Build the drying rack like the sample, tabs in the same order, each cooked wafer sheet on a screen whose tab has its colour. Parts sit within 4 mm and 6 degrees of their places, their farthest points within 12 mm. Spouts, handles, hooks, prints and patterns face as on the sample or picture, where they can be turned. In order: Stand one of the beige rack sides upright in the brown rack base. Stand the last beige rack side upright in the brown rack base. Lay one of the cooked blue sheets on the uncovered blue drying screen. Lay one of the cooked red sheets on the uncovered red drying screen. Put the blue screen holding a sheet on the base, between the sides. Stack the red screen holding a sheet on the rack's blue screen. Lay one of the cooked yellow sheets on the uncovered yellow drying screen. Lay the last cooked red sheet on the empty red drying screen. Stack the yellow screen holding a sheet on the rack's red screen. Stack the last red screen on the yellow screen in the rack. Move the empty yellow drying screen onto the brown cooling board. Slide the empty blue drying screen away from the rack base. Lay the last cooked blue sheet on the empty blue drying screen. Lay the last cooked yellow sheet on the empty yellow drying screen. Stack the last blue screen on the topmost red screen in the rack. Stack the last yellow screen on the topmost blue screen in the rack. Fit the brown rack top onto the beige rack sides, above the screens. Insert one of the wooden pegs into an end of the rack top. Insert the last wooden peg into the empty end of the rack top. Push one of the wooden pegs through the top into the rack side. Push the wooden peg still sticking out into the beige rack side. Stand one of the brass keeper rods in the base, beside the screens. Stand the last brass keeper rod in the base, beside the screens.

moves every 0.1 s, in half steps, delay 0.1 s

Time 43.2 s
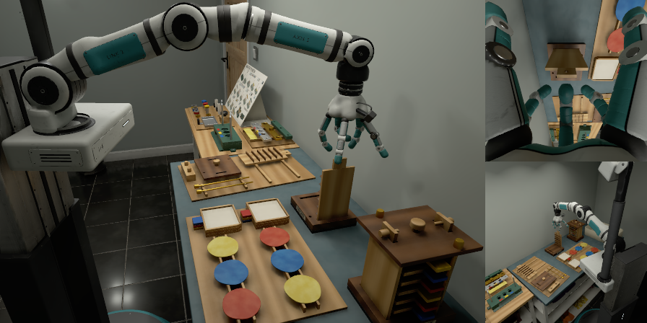C526 R565592465500600500423500564095t500388635i603467636m521528647r511484609l467489647e464514461

R496498499
hold
hold
B498506500
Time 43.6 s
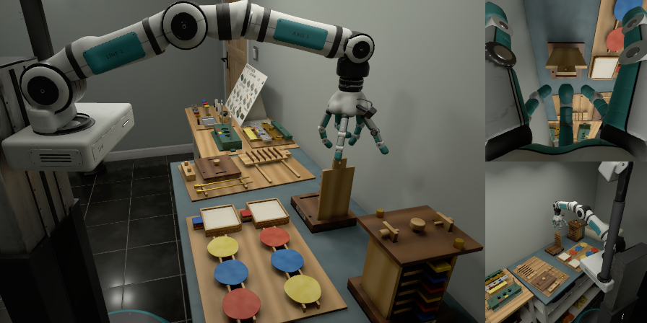C526 R565591465500600500423499564095t500388635i603467636m521528647r511484609l467489647e464513461

B495516500
B492527500
B490536500
B488544500
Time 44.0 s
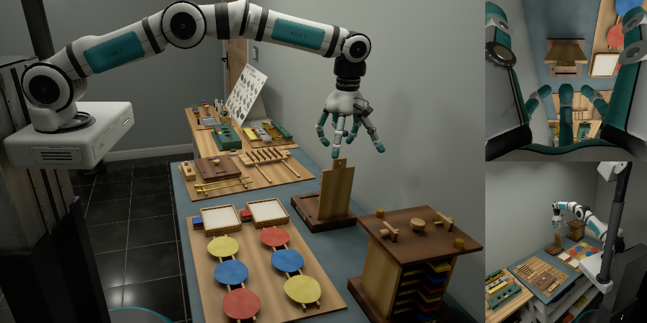C526 R563591470499600501423499564095t500388635i603467636m521528647r511484609l467489647e462513467

B486549500
B485551500
B485551500
B486548500
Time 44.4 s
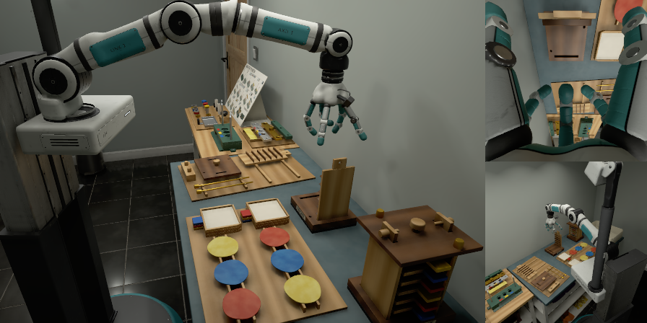C526 R558591491500600500423499564095t500388635i603467636m521528647r511484609l467489647e457513487

B488542500
B490534500
B493524500
B496514500
